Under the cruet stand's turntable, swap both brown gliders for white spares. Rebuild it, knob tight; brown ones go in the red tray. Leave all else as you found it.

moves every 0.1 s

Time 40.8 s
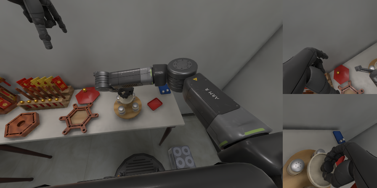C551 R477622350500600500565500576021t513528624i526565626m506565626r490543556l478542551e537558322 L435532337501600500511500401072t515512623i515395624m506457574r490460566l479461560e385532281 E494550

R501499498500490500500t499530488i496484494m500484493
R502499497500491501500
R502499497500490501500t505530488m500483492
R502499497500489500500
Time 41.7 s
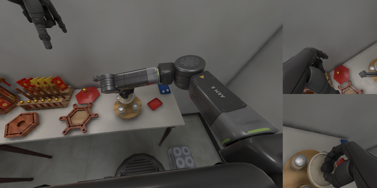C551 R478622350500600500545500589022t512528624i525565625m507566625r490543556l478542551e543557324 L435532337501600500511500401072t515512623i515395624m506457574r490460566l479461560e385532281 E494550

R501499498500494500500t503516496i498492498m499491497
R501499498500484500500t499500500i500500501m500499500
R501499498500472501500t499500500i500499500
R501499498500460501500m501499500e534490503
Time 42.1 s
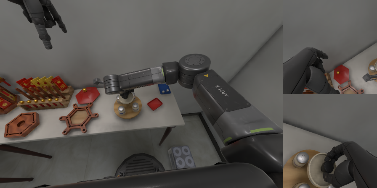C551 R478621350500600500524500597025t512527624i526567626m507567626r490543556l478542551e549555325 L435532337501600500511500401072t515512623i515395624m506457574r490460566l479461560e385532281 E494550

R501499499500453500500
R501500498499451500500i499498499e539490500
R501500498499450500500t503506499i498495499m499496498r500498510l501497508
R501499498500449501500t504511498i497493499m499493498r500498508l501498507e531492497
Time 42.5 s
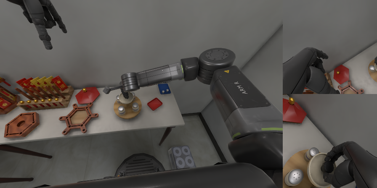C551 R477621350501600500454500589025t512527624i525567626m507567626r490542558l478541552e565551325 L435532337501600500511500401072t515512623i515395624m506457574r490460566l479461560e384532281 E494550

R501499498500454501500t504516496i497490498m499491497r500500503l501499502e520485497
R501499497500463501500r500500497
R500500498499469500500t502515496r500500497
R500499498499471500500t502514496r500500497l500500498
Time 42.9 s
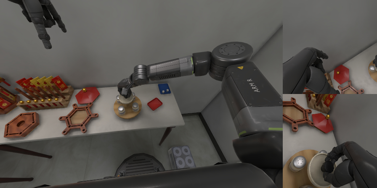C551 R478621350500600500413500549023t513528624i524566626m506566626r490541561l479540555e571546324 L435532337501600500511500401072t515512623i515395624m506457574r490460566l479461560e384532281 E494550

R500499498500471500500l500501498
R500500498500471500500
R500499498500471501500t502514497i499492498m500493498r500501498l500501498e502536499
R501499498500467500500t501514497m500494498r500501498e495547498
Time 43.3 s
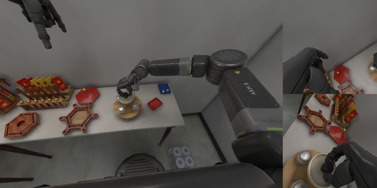C551 R477621350500600501400500508023t513527624i524565626m506565626r490541558l479541553e572554324 L435532337501600500511500401072t515512623i515395624m506457574r490460566l479461560e384532281 E494550

R501499498500460500500i499493498
R501500498500454500500t501512497i499494498m501495498r500501498l500501499
R501500498500451500500t501509498i499495499m501496499
R501499498500455500500t501508498i499496499m501497499r499501500
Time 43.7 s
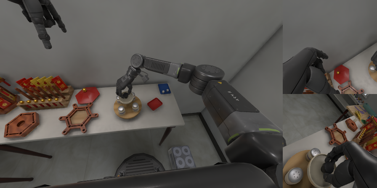C551 R477621350500600500416500446024t512527624i524565626m506566626r490543556l478542551e560566324 L435532337500600500511500401072t515512623i515395624m506457574r490460566l479461560e384532281 E494550

R501499498500464500500m500497499l500500501
R501499498500476500500i500497499r500500501
R501499498501489499500t501510498l501499501
R501499498501497499500t502515497i499496499m500496499
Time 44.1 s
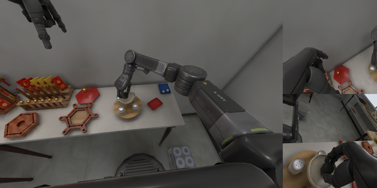C551 R478621350499600500441499419024t512525624i525564626m506565626r490543557l478542552e548566323 L435532337501600500511500401072t515512623i515395624m506457574r490460566l479461560e385532281 E494550

Rt502517496i499495499m500495498r500500499l501500500
Rl500500499
Rt502515496
Rt501513497i499496499l500500499
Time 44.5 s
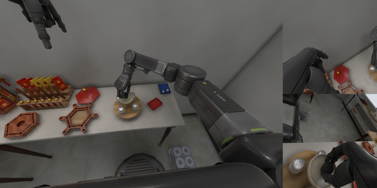C551 R477621350499600500441499419024t512526624i524564626m506565625r490542556l478541551e547566323 L435532337501600500511500401072t515512623i515395624m506457574r490460566l479461560e385532281 E494550

R501499499500500500500t501512497m500497499
hold
hold
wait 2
R501499499501502499500t501507498i500498499m500498499
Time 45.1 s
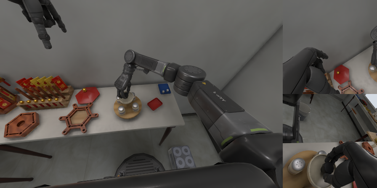C551 R477621350499600499441499419024t511526624i524564626m506565626r490542556l478541551e547566323 L435532337501600500511500401072t515512623i515395624m506457574r490460566l479461560e385532281 E494550

R501499499501505499500t500501500i500499500m500499500
R501499499501513500500t500499500i500501500m500501500
R501500499501524500500t500499500i500502500m500502500
R502500500501537499500t501499500i500503500m500503500
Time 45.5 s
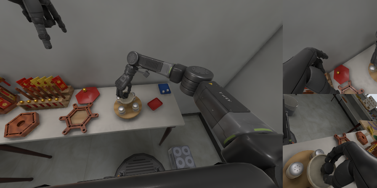C551 R477621350500600500422500437028t511523624i524566626m506567626r490542556l478541551e554567324 L435532337501600500511500401072t515512623i515395624m506457574r490460566l479461560e385532281 E494550

R502499500500546500500t501498500i500503500m500504500e547496499
R502498499500546501500t502495500i500508500m500506500r500498502l500499501
R501498499500542501500t502497500i499506500r500498506l501498505e531481499
R500499499500538500500t503499500l500499504
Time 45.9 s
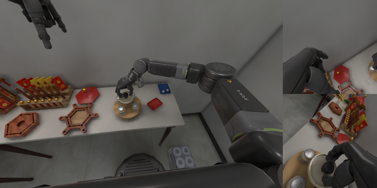C551 R477621350500600500400500498038t513519624i524573626m506573626r490540560l479540554e571563323 L435532337500600500511500401072t515512623i515395624m506457574r490460566l479461560e384532281 E494550

R501498500500535500500t502501500l501498504e511472501
R501499499500532501500r500500502l500499504
R501499499500532501500r500500502l501500504
R501499498500534500500r500500502
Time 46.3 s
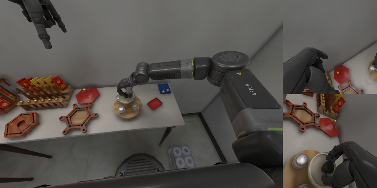C551 R478621350500600500411500545038t514520624i523573626m506573626r490540563l479539558e574553324 L435532337501600500511500401072t515512623i515395624m506457574r490460566l479461560e385532281 E494550

R501498499500535500500r500500502
R500498500500536501500r500500502l500500501e488503502
R500499500500542500500r500500502
R500499500500549500500e469506504
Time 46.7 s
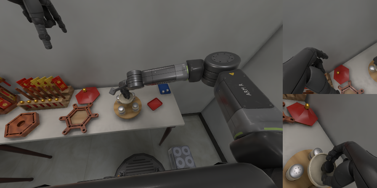C551 R477622350500600499450500587038t514520624i523573626m506573626r490540566l479539560e569554325 L435532337501600500511500401072t515512623i515395624m506457574r490460566l479461560e384532281 E494550

R500499500500552500500
R500498500500554500500
R501499499500553500500e453511498
R501499499500553499500
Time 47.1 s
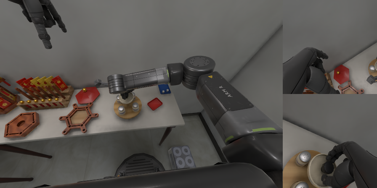C551 R477621351499600500527500596038t514520624i523573626m506573626r490540566l479539560e552558325 L435532337501600500511500401072t515512623i515395624m506457574r490460566l479461560e385532281 E494550

R501499499500554499500
R501500499499553500500t501502500i500496500m500497500e455513490
R501500498499554500500t501505500i500494500m500494500
R501499498500552500500i500494500e459505486
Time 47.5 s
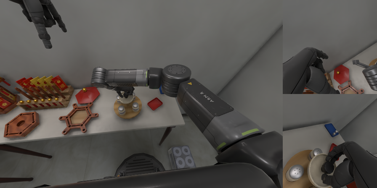C551 R477621350499600500588501548030t515523624i523569626m506569626r490540566l479539560e533563321 L435531337501600500511500401072t515512623i515395624m506457574r490460566l479461560e385532281 E494550

R501499498500542499500t500505500i500494500m500494500e467493487
R502498499500530500500t500504500i500499500m500499500e476489492
R501499499500508500500t500499500i500498499m500498499
R501499499500485500500t501505499i499495499m500496499r500500499l500500499
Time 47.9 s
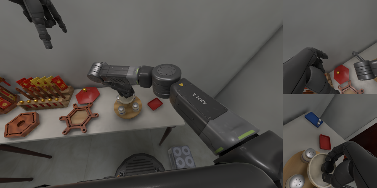C551 R478621350500600500598500520027t515525625i524567626m506568626r490540566l479539560e524561317 L435532337501600500511500401072t515512623i515395624m506457574r490460566l479461560e385532281 E494550

R502499499500466500500t501510497i499492498m500493497r500500497l500500497
R501499499500454501500t501512497i499492498l501500497
R501499499500449500500t500509498i499494498m500496498r500500497e539499512
R501498499500448500500r500500497l501501498
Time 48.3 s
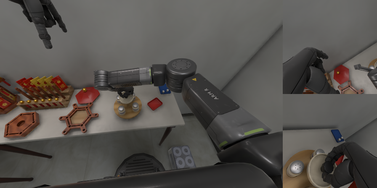C551 R478621350500600500563500577024t516526624i524566625m506566625r490540563l479539557e537559322 L435531337501600500511500401072t515512623i515395624m506457574r490460566l479461560e385532281 E494550

R500498499500448500500t500510498i499493499m500496499l500500498
R500498499500448500500t500509498i500494499r500500497l500500498
R501498499500448500500t500509498r500500497l500500498
R501499499500448501500l500501498e545490501
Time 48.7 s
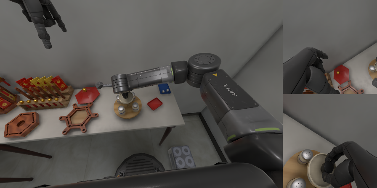C551 R477621350500600500490500600024t515526624i524566626m506566625r490540559l479540554e555555325 L435531337501600500511500401072t515512623i515395624m506457574r490460566l479461560e385532281 E494550

R501499499500449501500t500510497i499494498r500501497l500501498
R501499499500449500500t500511497i499493498m500495498l500501498
R501499499500454500500t500513497m500494498e526491497
R501499498499459501500i499492498r499501499l500501499
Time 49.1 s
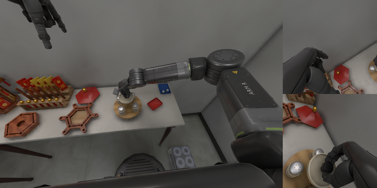C551 R477621350501600500427500569024t515527624i524566626m506566625r490541557l479541552e570551324 L435532337501600500511500401072t515512623i515395624m506457574r490460566l479461560e384532281 E494550

R501499498499463501500l500501499
R501499499500466500500t501513497r499501499
R501499499500469500500r500502499
R501499499500469500500t501508498i499494498m500495498
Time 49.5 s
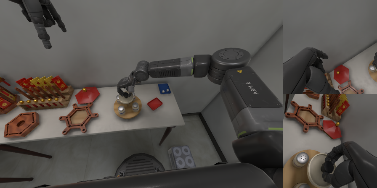C551 R478621350500600500403500526024t515527624i524566626m506566625r490543556l478542551e573550324 L435531337501600500511500401072t515512623i515395624m506457574r490460566l479461560e385532281 E494550

R501498499500467500500e497530499
R500498499500464501500m500496498e491542498
R501498499500462501500e482542497
R501499499500457500500
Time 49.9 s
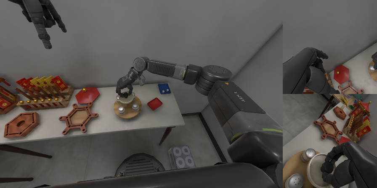C551 R477621350500600500404500473024t515526624i524566625m506566625r490543556l478542551e569566323 L435532337500600500511500401072t515512623i515395624m506457574r490460566l479461560e384532281 E494550

R501499499501453500500
R501498499501458500500
R501498499500468500500t500511498
R501498499500482500500t500512497i498493498m500495498 L502499499
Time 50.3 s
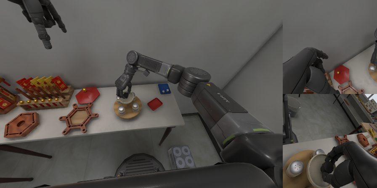C551 R478621350499600499432499427024t516526624i524566625m506566625r490543556l478542551e552568323 L435532337501600500511500401072t515512623i515395624m506457574r490460566l479461560e385532281 E494550

Rt500514496i498492498m500494498
hold
Rt500511497i499493498m500496499
Rt500509498i499494499m500497499
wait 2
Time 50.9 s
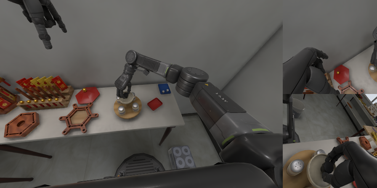C551 R477621350500600500434500425024t515526624i524566626m506566625r490543556l478542551e550568323 L435532337501600500511500401072t515512623i515395624m506457574r490460566l479461560e385532281 E494550

R501499499500501500500t500507499i500496499
R501499499500504500500t500502500i500499500m500499500
R501499499501513500500t500499500i500501500m500501500
R502499499501523500500i500502500m500502500
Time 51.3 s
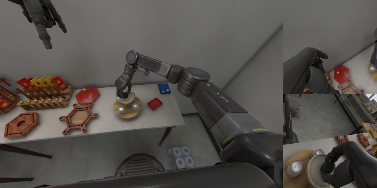C551 R477621350500600500428500431026t515525625i524566626m506566625r490543556l478542551e553568323 L435532337501600500511500401072t515512623i515395624m506457574r490460566l479461560e385532281 E494550

R502499499500536500500t500499500i500502500m500502500e539500500
R502499499500545500500t501498500i500503500m500503500
R502499499500545501500t500496500i500505500m500505500r500499501l500499501
R501498499500541501500t500497500r500499502
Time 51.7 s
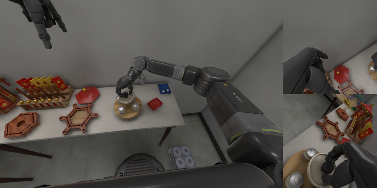C551 R478621351500600501401501483032t515522624i524570626m506570625r490543556l478542551e570567323 L435531337501600500511500401072t515512623i515395624m506457574r490460566l479461560e385532281 E494550

R500498498500539501500r500498506l501498505
R500499498500538501500r500499504l501499503
R501499499499537500500r500499506l501499506
R501499499499538500500r500499505
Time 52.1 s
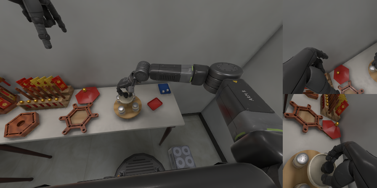C551 R478621350500600500408500539036t515521624i524573626m506572625r490541561l479540556e575562323 L435532337501600500511500401072t515512623i515395624m506457574r490460566l479461560e385532281 E494550

R501499499500540500500l500499504
R500499500500542501500
R500499500500546501500r500500501
R500499500500551500500
